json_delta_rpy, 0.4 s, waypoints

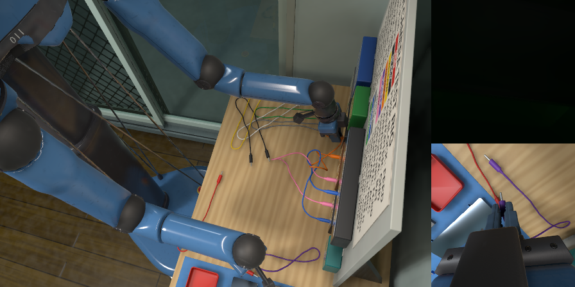R 466 -219 103, -13 8 -99, 50 87 0, 11. L 649 221 102, 31 0 -95, 0 -100 0, 11. Base. Camera 599 -381 1156, -27 41 -87, 95 28 -16

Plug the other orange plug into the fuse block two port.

{"right": {"position": {"x": 2.0, "y": 0.0, "z": -1.1}, "rotation": {"roll": 0.0, "pitch": 0.1, "yaw": 0.0}, "grip": 0.00}, "left": {"position": {"x": 2.2, "y": -0.4, "z": -1.3}, "rotation": {"roll": 0.0, "pitch": 0.2, "yaw": 0.0}, "grip": 0.00}, "base": {"forward": 0.8, "left": 0.1, "turn_left": 0.0}}
